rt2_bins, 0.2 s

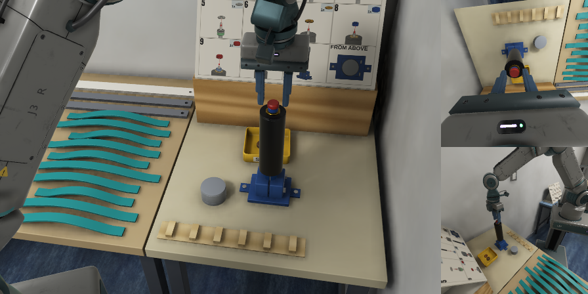R 391 -477 259, 0 0 -100, 41 91 0, 34. Base. Camera -243 -248 762, 72 -14 -68, -24 -97 -5

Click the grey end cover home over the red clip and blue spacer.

0 130 145 136 128 128 128 155 128 128 128
